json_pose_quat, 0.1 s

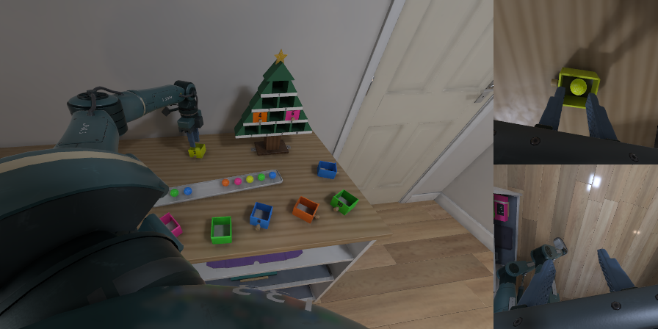R 248 -420 118, -1 0 -100, -26 -97 1, 60. L 431 638 66, -1 2 -100, 88 48 0, 30. Base. Head 41 41. Camera 93 55 492, 57 50 -65, 66 -75 0
{"right": {"position": [0.248, -0.420, 0.118], "rotation": [0.002, 0.991, -0.130, -0.004], "gripper": 0.060}, "left": {"position": [0.431, 0.638, 0.066], "rotation": [0.011, -0.511, -0.860, -0.007], "gripper": 0.030}, "base": [0.000, 0.000, 0.000], "head": [0.716, 0.714]}

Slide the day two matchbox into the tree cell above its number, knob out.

{"left": {"position": [0.417, 0.631, 0.066], "rotation": [0.053, -0.638, -0.767, -0.045], "gripper": 0.040}}
